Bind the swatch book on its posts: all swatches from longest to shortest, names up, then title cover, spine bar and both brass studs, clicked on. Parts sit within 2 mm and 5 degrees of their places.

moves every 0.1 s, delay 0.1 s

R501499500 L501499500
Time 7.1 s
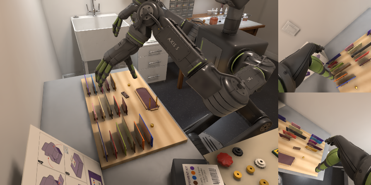C536 R486573473499600500403499475096t515488623i521606624m504606625r487607622l472604602e523559547 L483580376500600500597500526096t515512623i521394624m504394625r487393622l472396602e557572341

R501496500 L501496500
R501490500e500491500 L501490500e500491500
R502481500e500482500 L502481500e500483500
R502474500e500477499 L502474500e500477500
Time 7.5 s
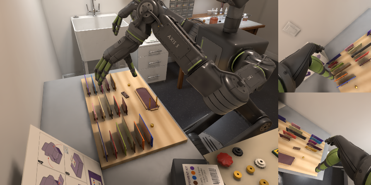C536 R486569473499600500403499474096t515488623i521606624m504606625r487607622l472604602e523555547 L483576377500600500597500526096t515512623i521394624m504394625r487393622l472396602e557568341

R501474500e499478498 L501474500e499477501
R501476500e499478499 L501476500e499478501
R501478500e500478500 L501477500e500479500
R501481500e500480501 L501482500e501481499
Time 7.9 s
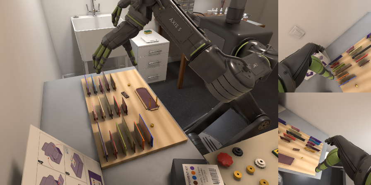C536 R486559473499600500403499474096t515488623i521606624m504606625r487607622l472604602e523545547 L483565377500600500597500526096t515512623i521394624m504394625r487393622l472396602e557558341

R502488500e500487501 L502489500e501487498
hold
R501500500
L501499500
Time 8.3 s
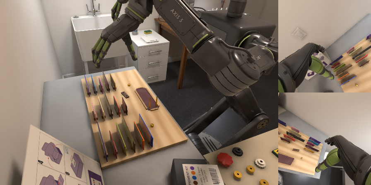C536 R486556473499600500403499475096t515488623i521606624m504606625r487607622l472604602e523542548 L483563376500600500597500526096t515512623i521394624m504394625r487393622l472396602e557555341

hold
L501498500
B499499503
B498498511
B496496522
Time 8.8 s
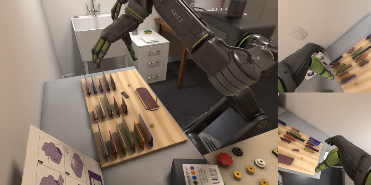C536 R486556472499600500403499474096t515488623i521606624m504606625r487607622l472604602e522542547 L484563376500600500596500527096t515512623i521394624m504394625r487393622l472396602e559554341

B494494534
B491491545
B490489554
B488488561
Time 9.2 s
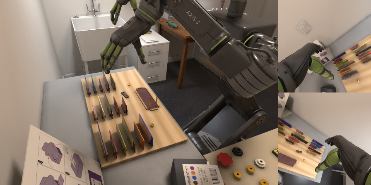C536 R487556462500600500407499463096t515488623i521606624m504606625r487607622l472604602e514542540 L495563366500600500593500537096t515512623i521394624m504394625r487393622l472396602e576554340

B487487568
B487485573
B486484577
B486484579
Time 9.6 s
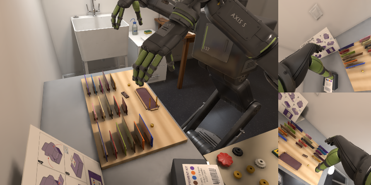C536 R491556444499600500417499445096t515488623i521606624m504606625r487607622l472604602e501542525 L519563352500600500583500555096t515512623i521394624m504394625r487393622l472396602e604554343

R501499501 B486484580
B486484578
B486485575
B487486570
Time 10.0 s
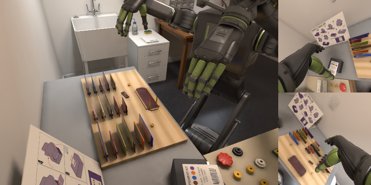C536 R500556426500600500432499427096t515488623i521606624m504606625r487607622l472604602e491542507 L548563343500600500568500573096t515512623i521394624m504394625r487393622l472396602e634554354

B488488564
B489489556
B491491547
B493493537
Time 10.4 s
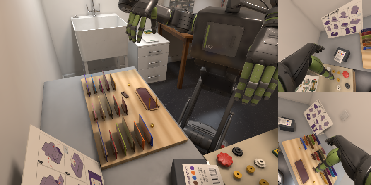C536 R510556413500600500446499416096t515488623i521606624m504606625r487607622l472604602e486542492 L573563340500600500553500585096t515512623i521394624m504394625r487393622l472396602e653555366

B495495527
B497497516
hold
hold
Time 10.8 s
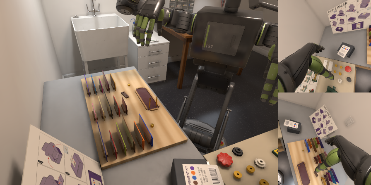C536 R514556409500600499452499412096t515488623i521606624m504606625r487607622l472604602e485542487 L582563341500600500547500588096t515512623i521394624m504394625r487393622l472396602e659555370

hold
hold
hold
hold
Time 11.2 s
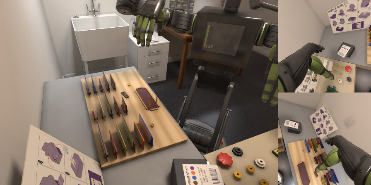C536 R514556408500600499452499412096t515488623i521606624m504606625r487607622l472604602e485542487 L582563340500600500547500588096t515512623i521394624m504394625r487393622l472396602e659554370

Ri501500500r500495501
Rm501500500r500472499l501485506
Ri502500500m502500500r501440477l505454502
Rr502441452l507437478
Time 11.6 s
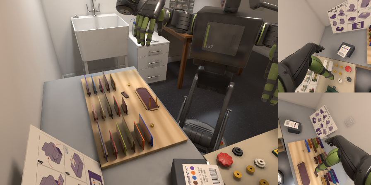C536 R514556409500600499452499412096t515488623i522605624m504606625r487588622l472595606e485542487 L582563340500600500547500588096t515512623i521394624m504394625r487393622l472396602e659554370

Rr505466447l506453454
Rr503492468l504481457
Rr500500492l500500479
Rr500500498l501500496
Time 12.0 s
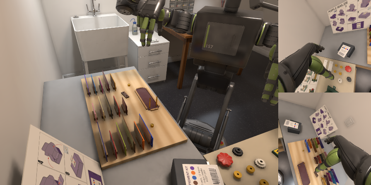C536 R514556409500600499452499412096t515488623i523606624m506606625r491540568l478538563e485542487 L582563340500600500547500588096t515512623i521394624m504394625r487393622l472396602e659554370

Rr499500498l501500497
R503500500499500498500
R507501498499500495500l500500498
R511502496498501491500
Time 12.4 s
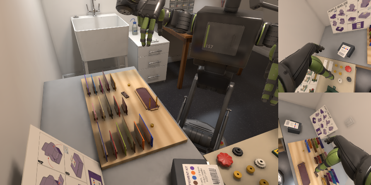C536 R515556408502600499452500412096t515488623i523606624m506606625r490540567l479539560e485542487 L582563340500600500547500588096t515512623i521394624m504394625r487393622l472396602e659554370

R515503494496502487500
R520504493495502483500l500501500e498506501
R525503493495503478500e498506502
R529500492496504473500e497509501
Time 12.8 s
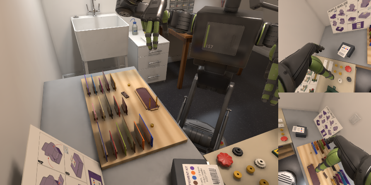C536 R523558405523597493451506413096t515488623i523606624m506606625r490540567l479539560e484545487 L582563340500600500547500588096t515512623i521394624m504394625r487393622l472396602e659554370

R532497492496505468500e497512500
R534493491497507464500e496514501
R535487492499509459500e496514502
R533480493501510455500e496515503
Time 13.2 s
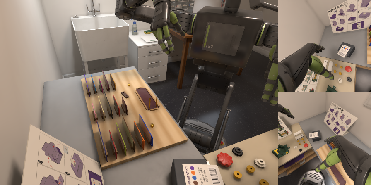C536 R538556401565574485451526417096t515488623i523606624m506606625r490540566l478539560e483550488 L582563340500600500547500588096t515512623i521394624m504394625r487393622l472396602e659554370

R529473493503511450500e496517504
R522467493506512446500e496518505
R512462493510513442500e496519507
R501458492514513439500e497518506
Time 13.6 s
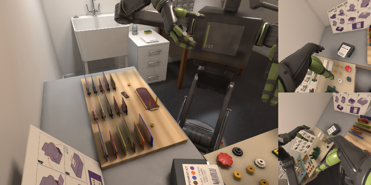C536 R550541397596512474472563427096t515488623i523606624m506606625r490540566l478539560e481557490 L582563340500600500547500588096t515512623i521394624m504394625r487393622l472396602e659554370

R488458490517512436500
R474460488519512434500
R461466486521510432500
R449475486522509430500
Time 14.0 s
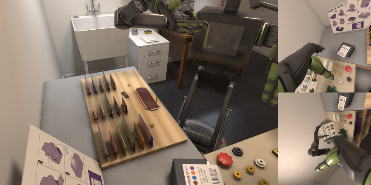C536 R542522391564440451533578448096t515488623i523606624m506606625r490540566l478539560e480564493 L582563340500600500547500588096t515512623i521394624m504394625r487393622l472396602e659555370

R438487485522508428500
R432501486521507427500
R429515488520506427500
R429529492518507427500e500517512
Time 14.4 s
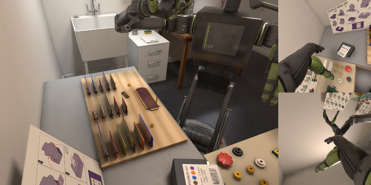C536 R512518383483436425589523460096t515488623i523606624m506606625r490540566l478539560e480572498 L582563340500600500547500588096t515512623i521394624m504394625r487393622l472396602e659555370

R431541496516508428500
R437550501513510430500 L501499501
R445559506512512432500
R454565511510514435500e502510511
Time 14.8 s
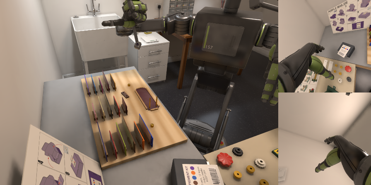C536 R481540382437502422564445447096t515488623i523606624m506606625r490540566l478539560e480577503 L582563341500600500547500588096t515512623i521394624m504394625r487393622l472396602e659555370

R462566517508516439500e502507512
R471565521507518444500e502507511
R479564525507520448500e502507509
R487560527507522453500e502506508
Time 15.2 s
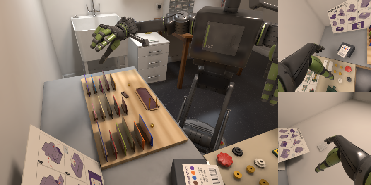C536 R465571389452564440488427433096t515488623i523606624m506606625r490540566l478539560e481580509 L582563340500600500547500588096t515512623i521394624m504394625r487393622l472396602e659554370

R493555528506522459500e502505507
R497549529506522464500e501502508
R500542529507521469500e501502506
R503535527507519473500e501503504
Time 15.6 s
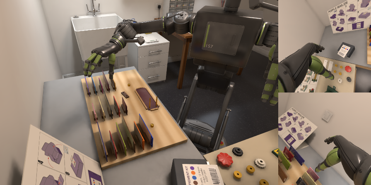C536 R463596402483589457431458441096t515488623i523606624m506606625r490540566l478539560e482582513 L582563340500600500547500588096t515512623i521394624m504394625r487393622l472396602e659555370

R504529524506517478500
R505524521506515482500
R505518518505512486500
R504513514504509490500
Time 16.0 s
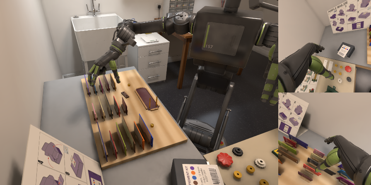C536 R465608412503594467410488458096t515488623i523606624m506606625r490540566l478539560e482582515 L582563341500600500547500588096t515512623i521394624m504394625r487393622l472396602e659555370

R504508509503506494500
R503503505
hold
R501499501500500500500
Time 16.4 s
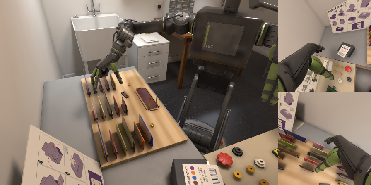C536 R466612416508595470406497465096t515488623i523606624m506606625r490540566l478539560e482582516 L582563340500600500547500588096t515512623i521394624m504394625r487393622l472396602e659555370

hold
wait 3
R502497501
hold
hold
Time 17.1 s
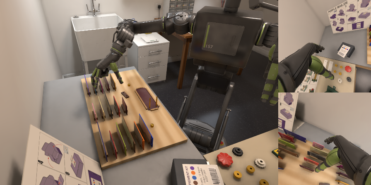C536 R466612416508595470406497465096t515488623i523606624m506606625r490540566l478539560e482582516 L582563340500600500547500588096t515512623i521394624m504394625r487393622l472396602e659555370

R502498500
hold
Rt500503501i500496501m500496500 Lt500497501i500503501m500504500r500504500l500502501
R501499500t500512501i500485501m500488500 L500502504500501500500t500489501i500512501m500512500r500512500l500509505
R501500500m500488500 L497507508500503501500t500488501m500512500r500512500l500508504
R501502500t500513500i501489500m500488500 L493515515501505501500t500488500i500512500m500512500r500512500l501507503
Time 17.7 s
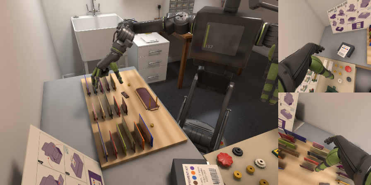C536 R466612416508595469406497465087t515495625i523595626m506599625r490540566l478539560e482582516 L581564341500600500548500588088t515505625i521403626m504402625r487401622l472401605e659556370

R501503500t500511500i501489500m500488500 L489522521502507501500t500489500i500511500m500512500r500512500l501511503
R501504500t500513500i500488500m500488500 L484528527502509502500t500488500i500512500m500512500r500512500l500513502
R501505500t500514500i500489500m500488500 L482531531502510502500t500487500i500511500m500512500r500512500l499511500
R502506499t500512500i500488500m500488500 L482533533502511502500t500489500i500511500m500512500r500512500l499507499
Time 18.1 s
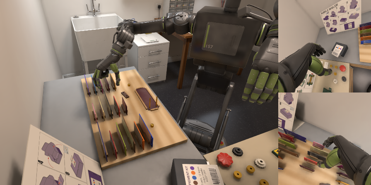C536 R466614415508595470406497465057t515510624i524581626m506584625r490540566l478539560e482583516 L575574351498600502558499581059t515491625i521417626m504416625r488416622l473417611e658563369

R502507499t500510500i500488500m500488500 L482533533502511502500t500490500i500505500m500507500r500506500l500506499
R501508499t500509500i500487500m501488500 L482533532502511502500t500498500i500506500m500505500r500505500
R501510499t500509500i500489500m501488500 L482533532502511502500t500498500m500503500r500503500e494519500
R501511498t500510500i500494500m500495500 L482533532502511502500i500502500m500501500e492518501
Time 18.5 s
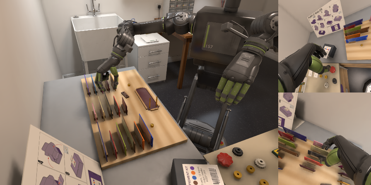C536 R466618415508595470406497465030t515523624i524566626m506569626r490540566l478539560e483584515 L567589365496600505571499571040t515481625i521426626m504426625r488425622l473425609e656572369

R501511498t500509500i500496500m500494500 L482533532502511502500t501490498i500505499m500503499
R501510497t500504500 L482533532502511502500t500498500i500502500m500501500
R502512497i500498499m500498499 L482535532502511502500t500491498i500506499m500503499
R501509497t500501500i500500499m500499500 L482533532502511502500t499503501i500498501m500500501
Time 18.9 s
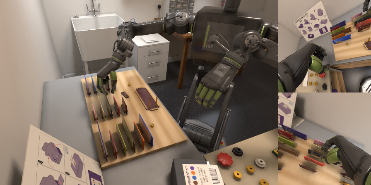C536 R466623414509595470406497465015t515532625i524561626m507562626r490540566l478539560e483586514 L558604379495600509581499558032t516476624i521430625m504428625r488427622l473425609e651581370

R500508498 L482532532502511502500i500498500
R501508498 L482531530501510502500
R501507498i500500501 L483530526501508502500
R501505498 L485528520501505501500
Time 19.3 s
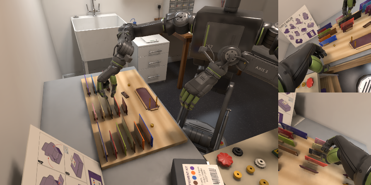C536 R466627412508595470406497465014t515532625i524561625m507561626r490540566l478539560e483588513 L549618392494599512589500545035t515478625i521429625m504428626r488427622l473425609e644590373

R501503498 L486526515501503501500
R501502499 L487522511e488510506
R501501499 L490518508
R501500499 L493513506
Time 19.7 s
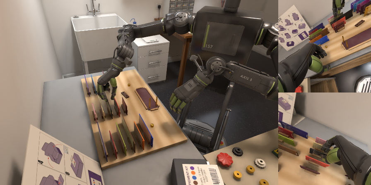C536 R466629412508595470406497465013t515532625i524561626m507561626r490540566l478539560e483588513 L543629398494599513591500541035t515478625i521429625m504428626r488427622l473425609e639595375

L496508504500500500500
R501499500 L498503502
L500500501
hold
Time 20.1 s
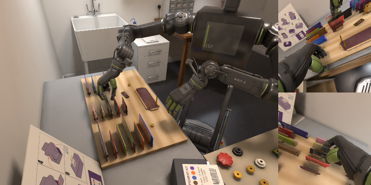C536 R466630411508595470406497465013t515532625i524561626m507561626r490540566l478539560e483589512 L541633399495599513591500541035t515478625i521429625m504428626r488427622l473425609e638597376

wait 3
L502499500
L503498500
hold
hold
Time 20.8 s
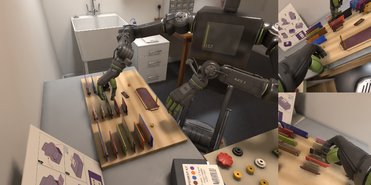C536 R466630411508595470406497465013t515532625i524561626m507561626r490540566l478539560e483589512 L541632399494599513591500541035t515478625i521429625m504428626r488427622l473425609e638596376

hold
R501504501
R500510501
R500512501
R501510500
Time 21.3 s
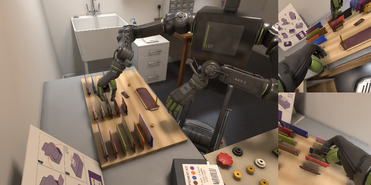C536 R465633411508595470406497465013t515532625i524561626m507561626r490540566l478539560e484590513 L541632399494599513591500541035t515478625i521429625m504428626r488427622l473425609e638596376

R501505500499500501500
hold
hold
hold
